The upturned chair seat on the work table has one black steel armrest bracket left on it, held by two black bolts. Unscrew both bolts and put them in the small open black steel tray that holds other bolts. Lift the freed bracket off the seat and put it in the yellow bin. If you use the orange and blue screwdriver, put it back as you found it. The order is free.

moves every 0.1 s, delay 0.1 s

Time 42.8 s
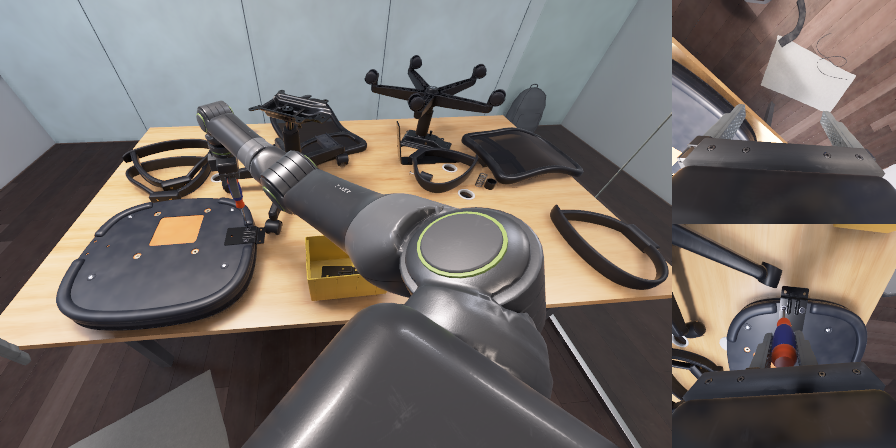C547 R426630402495600499549502413031e478578348 L348635279500600500435500424110e394607228

R503501498501443499500
R503501498501443499500
R502501497502443499500
R502502497502442499500
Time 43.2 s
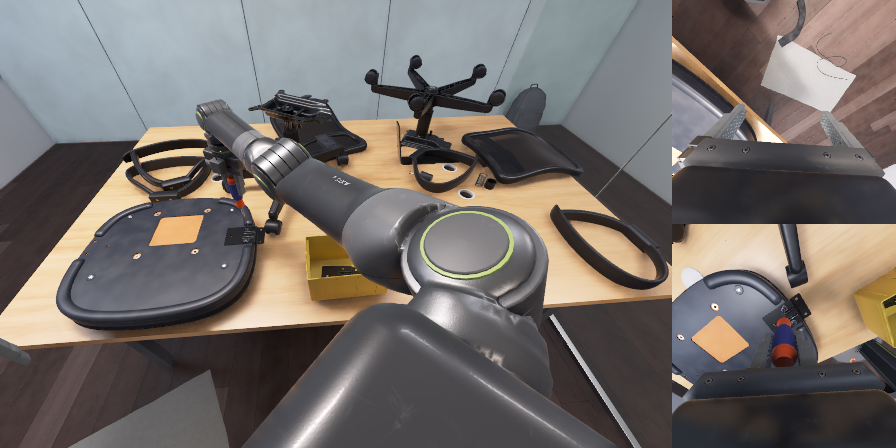C547 R426630402498600497598501481031e475572348 L348635279500600500435500424110e394607228

R503501497502442499500
R503502497501447500500e492479497
R503501498501467500500
R503502497501488500500
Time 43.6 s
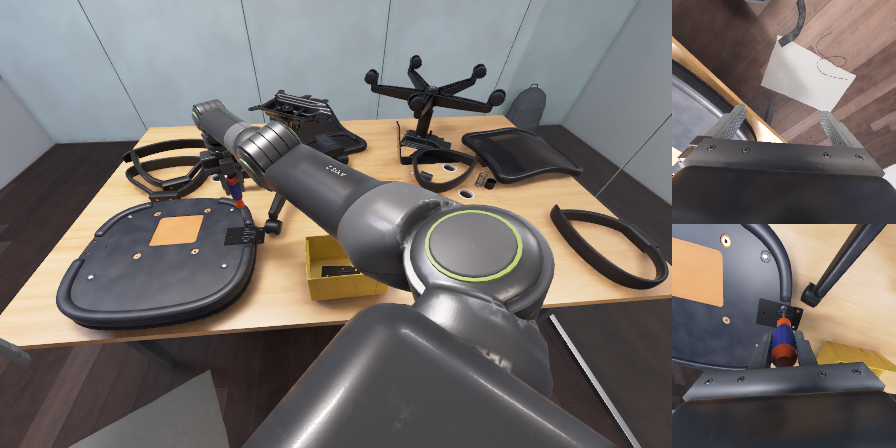C546 R425630403500600498587501550031e471563347 L348635279500600500435500424110e394607229

R504501497
hold
hold
R504500497501504500500
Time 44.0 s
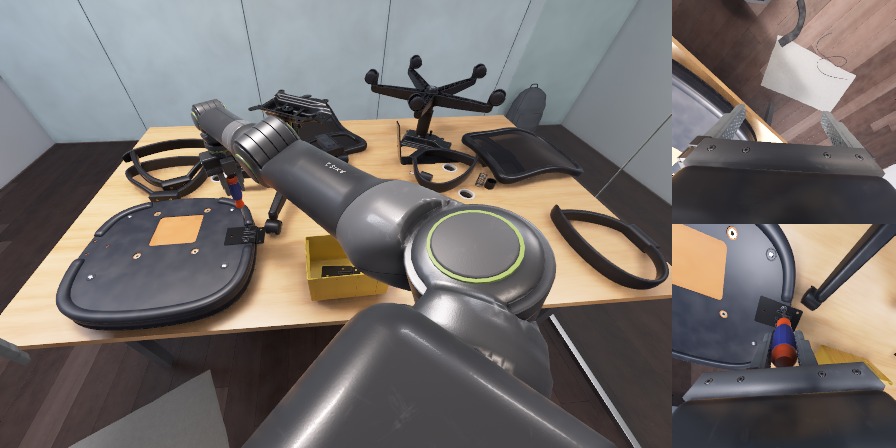C547 R425630402501600498585501552031e472563347 L348635279500600500435500424110e394607228

R504499497501506500500e503511500
R504495497e505515501
R505491497501503501500
R508489495501510501500
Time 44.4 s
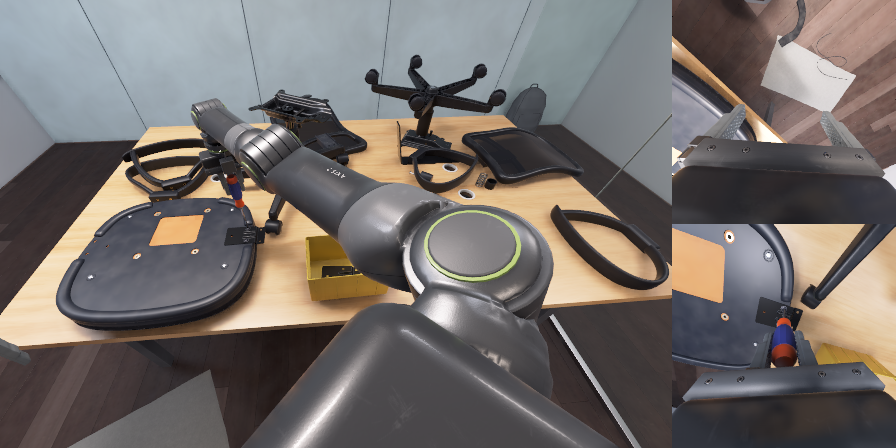C547 R426628402500600498588501547031e475570347 L348635279500600500435500424110e394607228

R512490492501518501500
R513490492501521501500
R511490494500521502500
R511491493501524502500
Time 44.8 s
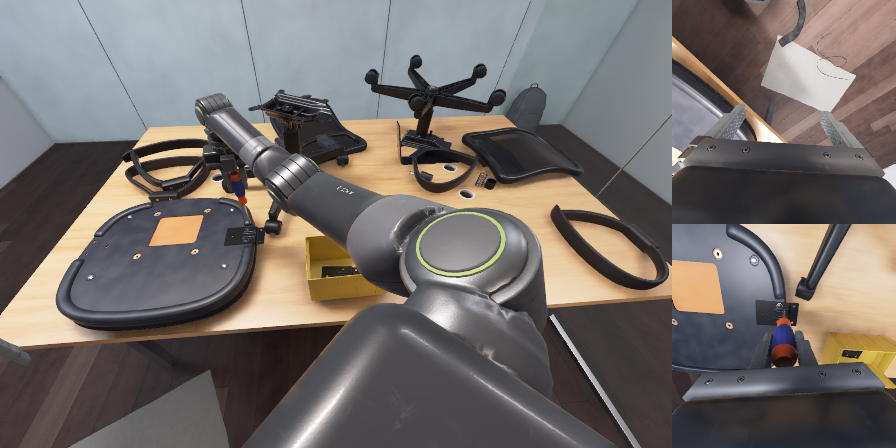C547 R430625400498600500598502519031e482583348 L348635279500600500435500424110e394607228

R515494489503530504500
R518497486505535505500
R519498484506540506500
R518499482507544507500
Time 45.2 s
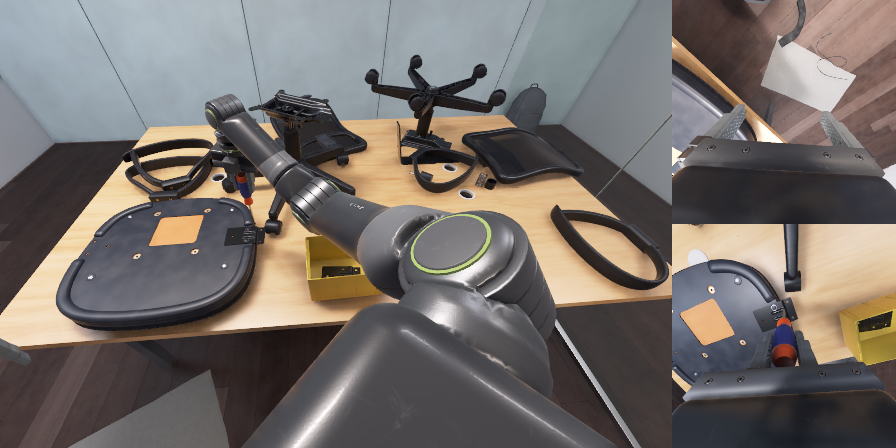C547 R437623395493599510594510468031e493598347 L348635279500600500435500424110e394607228

R516500481507546507500
R514501481506546508500
R515504483505547510500
R518508486504548513500
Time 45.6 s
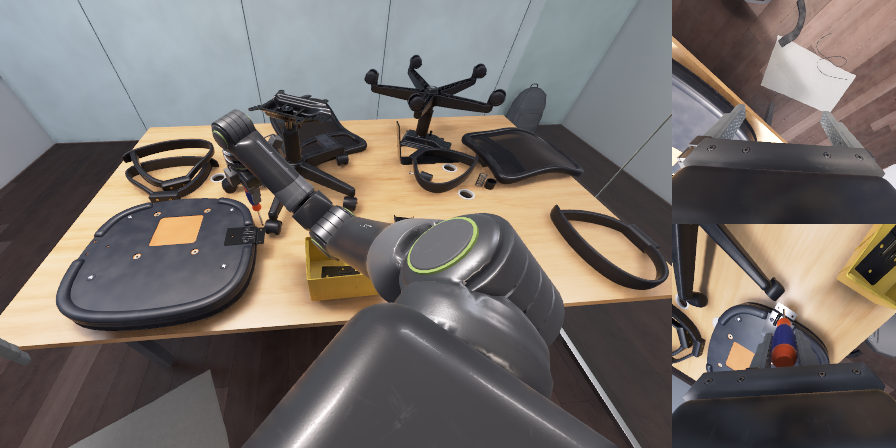C547 R444624388492597525549526417031e501610341 L348635279500600500435500424110e394607228

R519510488503547514500
R518511488502547515500
R516512488502548516500
R515512489502548516500
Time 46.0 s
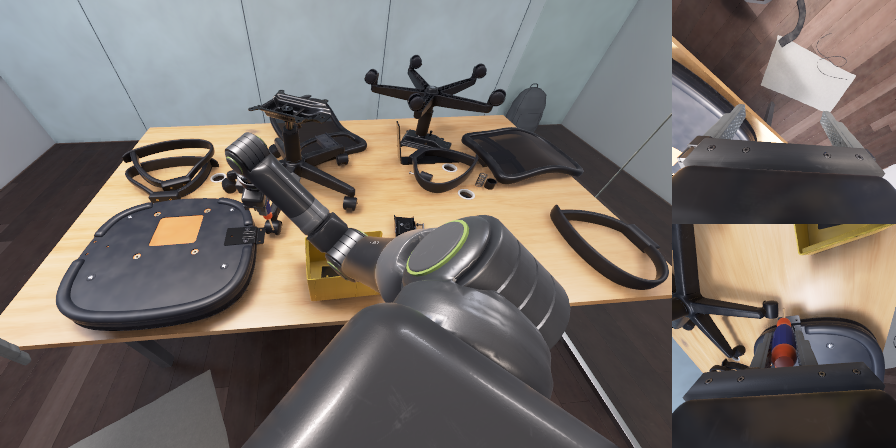C547 R451630383492593535475532409031e508620334 L348635279500600500435500424110e394607228

R515516490502548516500
R515522490501548516500
R516526491500547517500
R515527493500547517500
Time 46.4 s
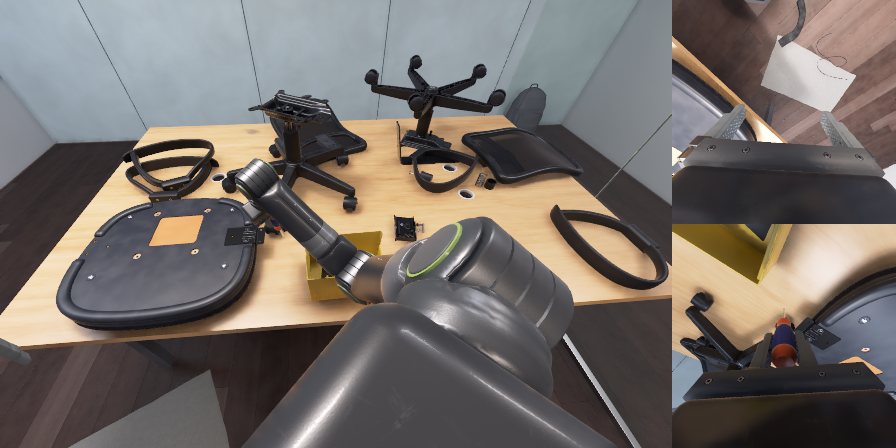C547 R458639379497591540415519451031e514627326 L348635279500600500435500424110e394607228

R514525494500543516500
R512521494500537514500
R508512496500523509500
R503504498500509503500
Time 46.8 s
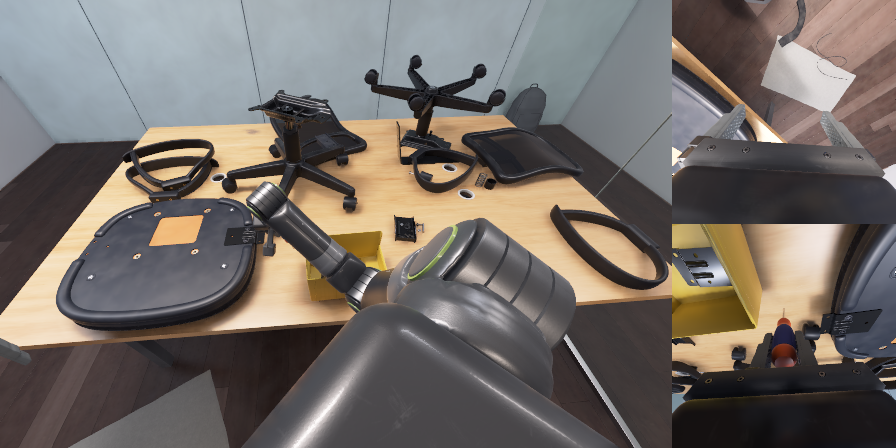C547 R463649378501591541400500502031e518631320 L348635279500600500435500424110e394607228

hold
hold
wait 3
R500498500
hold
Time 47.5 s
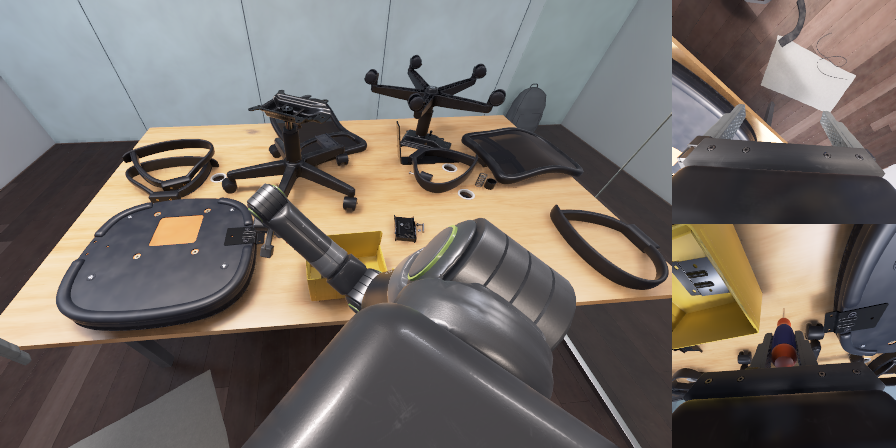C547 R463649378502591541400500504031e517631320 L348635279500600500435500424110e394607228

hold
hold
R501505499500500500509
R501510499
R500509499
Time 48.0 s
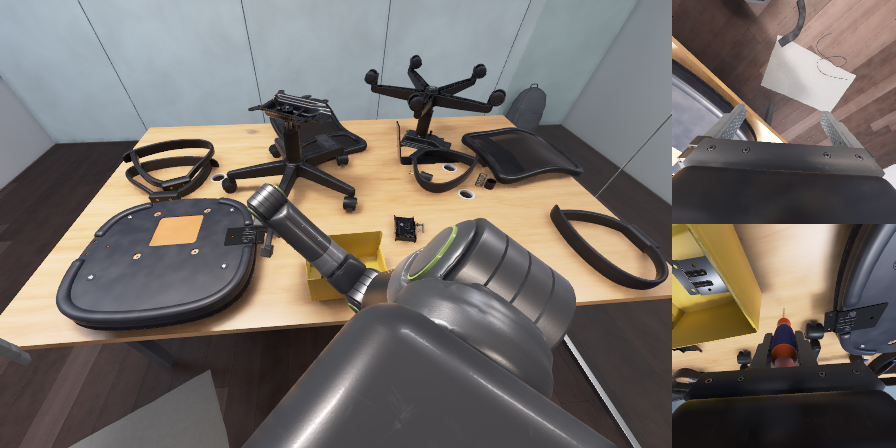C547 R463650378502592540400500504031e518632319 L348635279500600500435500424110e394607228

R500505498
R501504494501500501500
R501505489502500501500
R500508484503500500500
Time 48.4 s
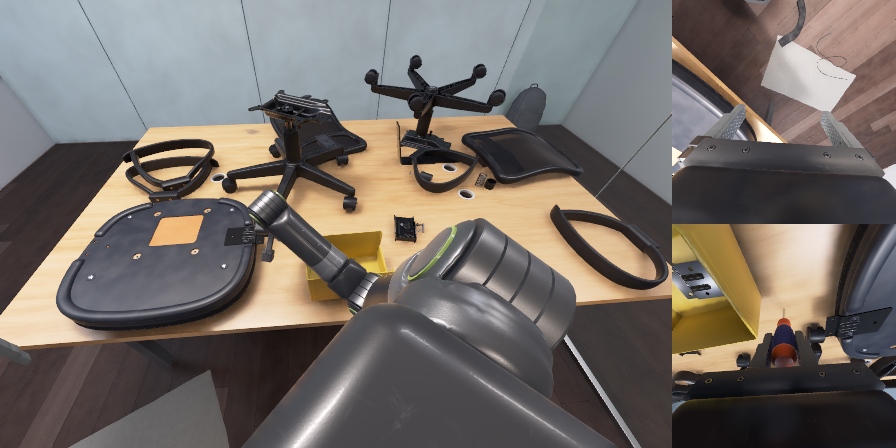C547 R463653377501591542400499504031e518634316 L348635279500600500435500424110e394607228

R499511481504500499500
R499515478506500500500
R500517477507500500500
R500518478507500500500
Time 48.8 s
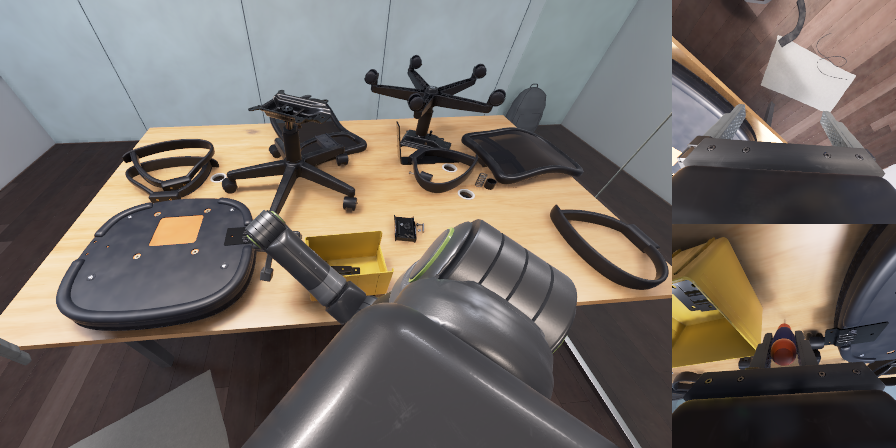C547 R462659368501588548400499504031e517639299 L348635279500600500435500424110e394607228

R500520479508500500500
R500523481508500499500
R500525483508500499500
R500525486507500500500
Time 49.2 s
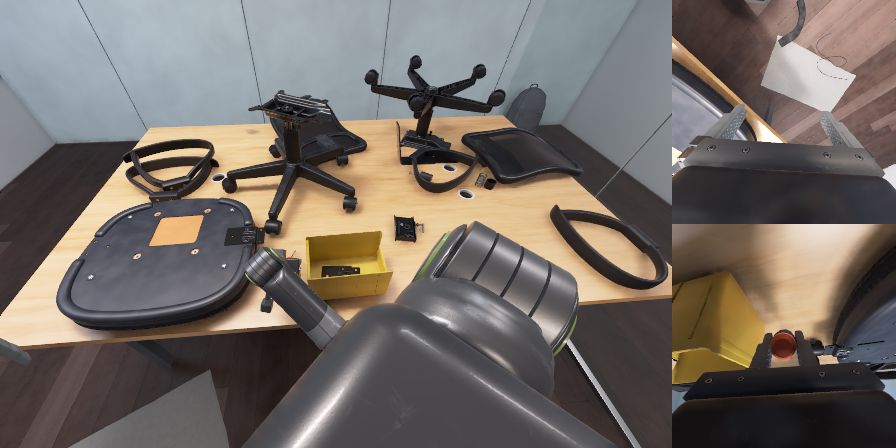C546 R462669360502581558400500504031e516642281 L348635279500600500435500424110e394607229

R501525488507500500500
R503523491507498500500
R505520493506496500500
R508516495505495501500
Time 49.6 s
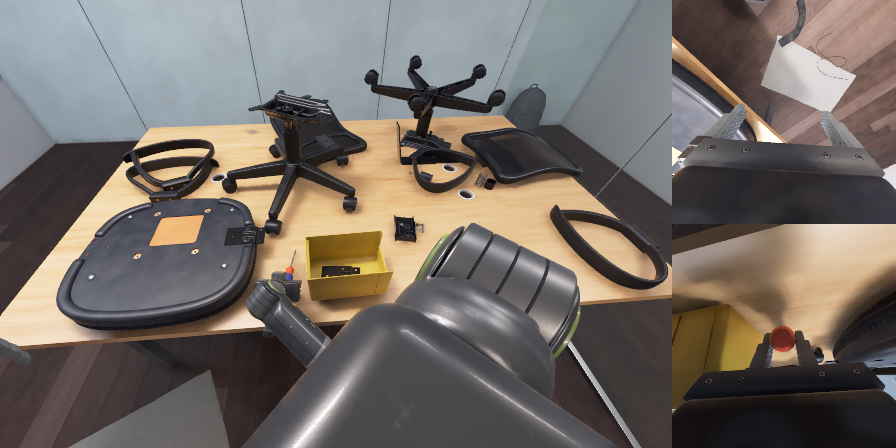C546 R462679356501574567400500502031e518642270 L348635279500600500435500424110e394607229

R509514497504494501500
R509510499503494500500
R508507499502495500500
R505504500
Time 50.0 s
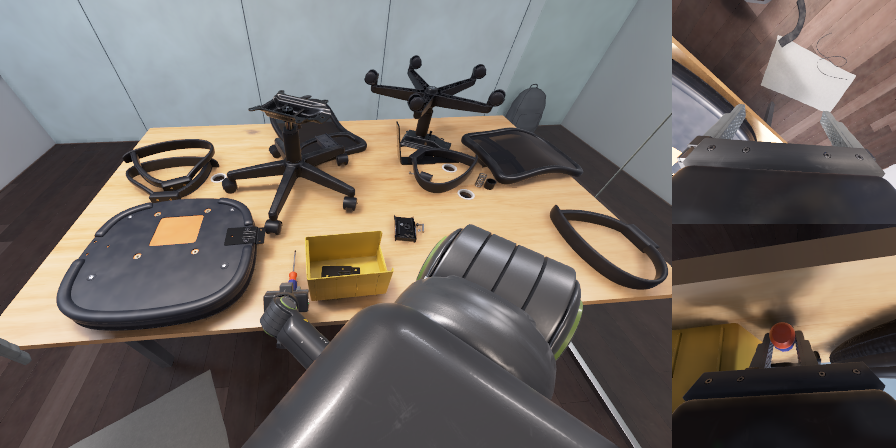C546 R466685355495570571400500493031e524642267 L347635279500600500435500424110e394607229

R502502500501499500513
R501501500
hold
hold
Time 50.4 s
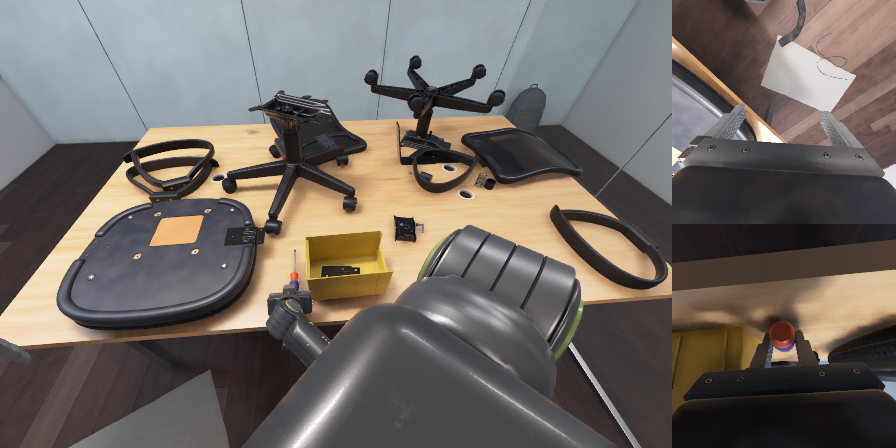C546 R466686355494569572400500491041e524642267 L347635279500600500435500424110e394607229

hold
hold
R501484499
R499467499499501501500
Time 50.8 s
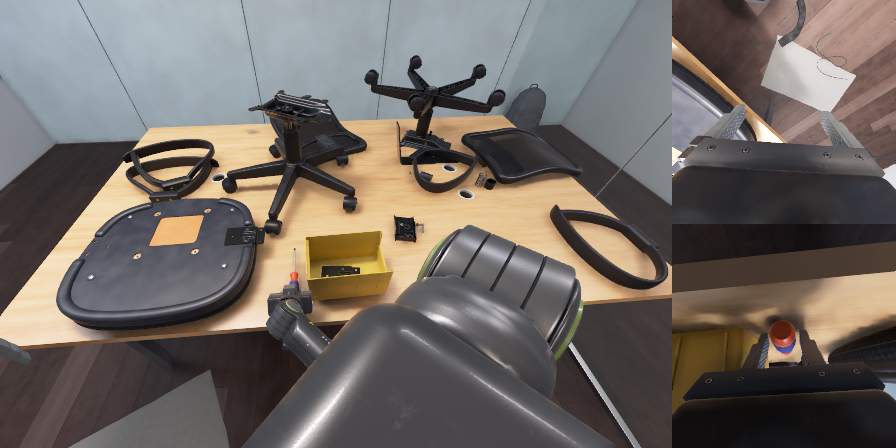C546 R466685355494569572400500491044e524642266 L347635279500600500435500424110e394607229

R491458503494504504500
R482456510488508507472
R475461518487515515500
R472469524488522523500
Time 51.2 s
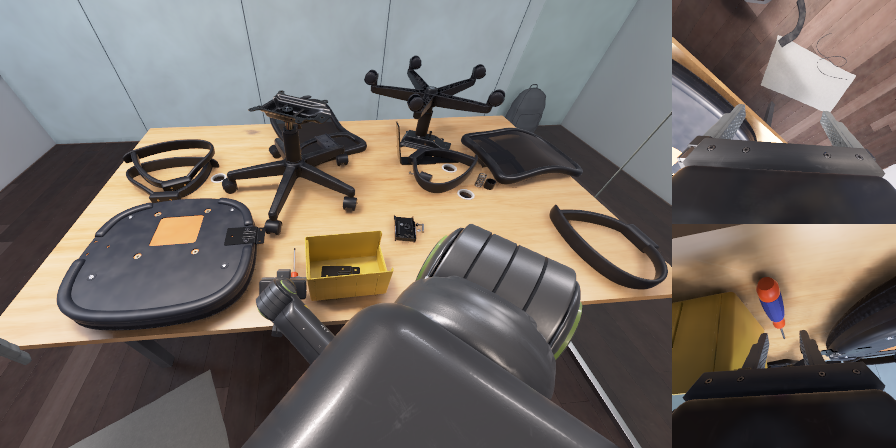C546 R461667358493576564400491501044e517642279 L347635279500600500435500424110e394607229

R473475526490526528500
R475479525491528529500
R477484524489529525500
R478489523485530520500
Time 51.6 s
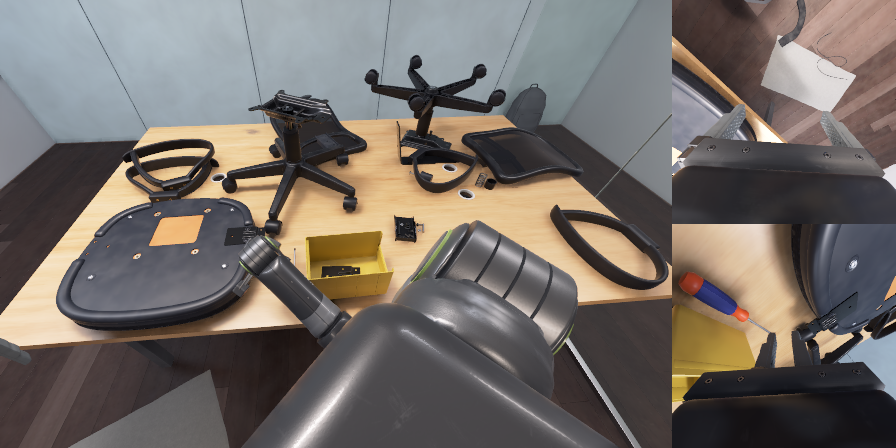C547 R449658368485582556421457543016e511638300 L348635279500600500435500424110e394607228

R478492522483530517500
R478492521482530515500
R480491519482530513500
R482491518482529509500
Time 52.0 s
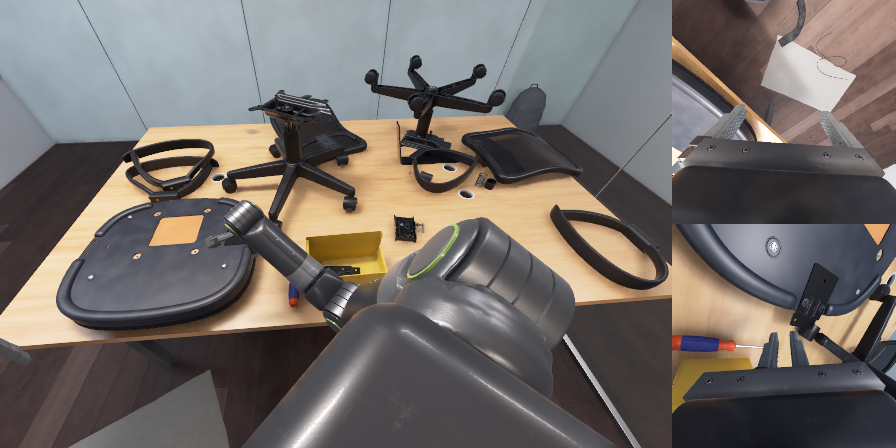C547 R439654378487591540461458582016e502628319 L348635279500600500435500424110e394607228

R484491515483527504500
R486491513483526500500
R487491512483525498500
R487491512484523498500
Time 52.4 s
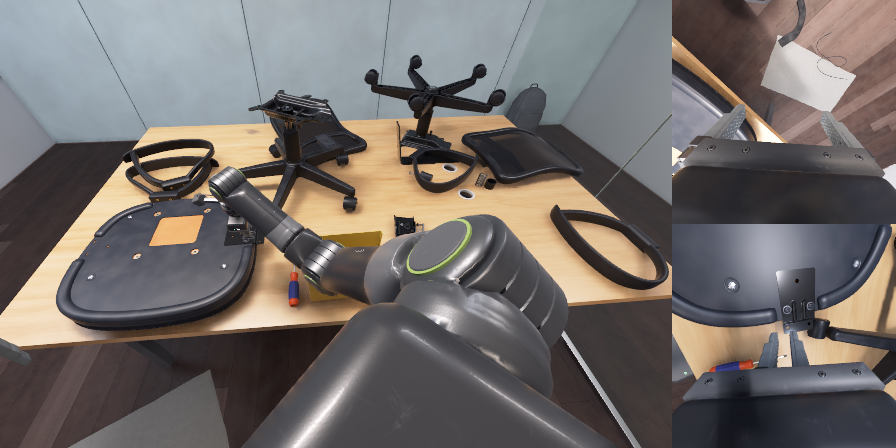C547 R432651385495598518501482598016e490612334 L348635279500600500435500424110e394607228

R489491510487519499500
R493493506490515499500
R497496502494508500500
hold
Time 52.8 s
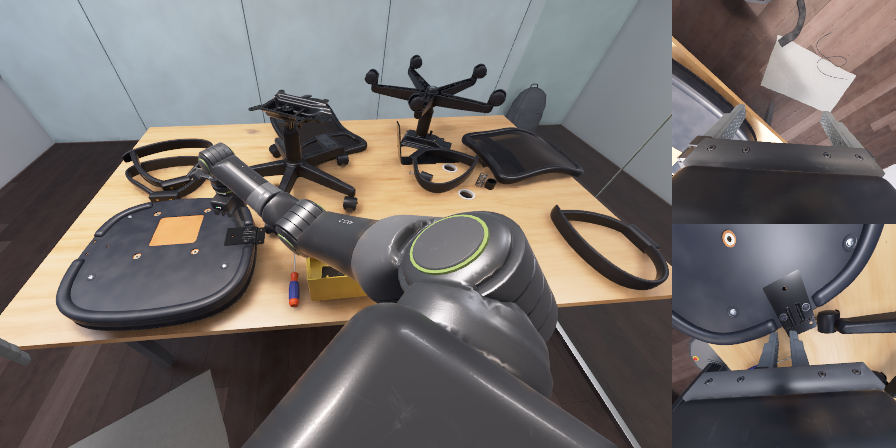C547 R427648390500600500528500596016e482597340 L348635279500600500435500424110e394607228

hold
R502498498501500500500
hold
hold
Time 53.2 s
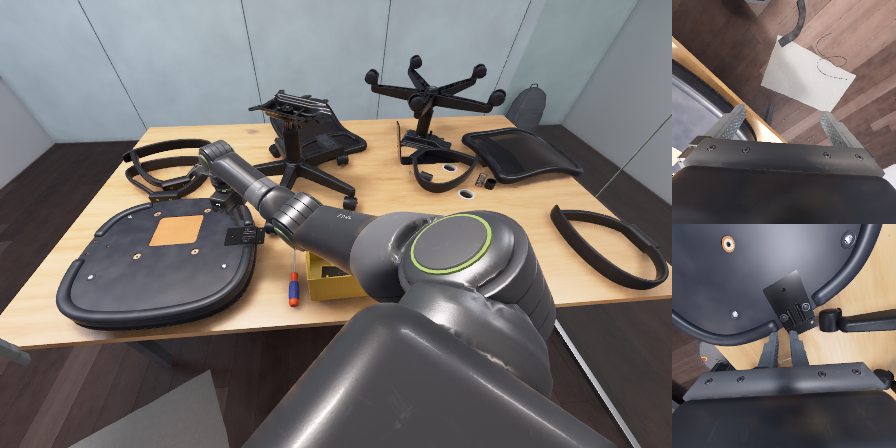C547 R427648390500600500528500596016e482598340 L348635279500600500435500424110e394607228

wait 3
R501499498
hold
R502499498
hold
hold
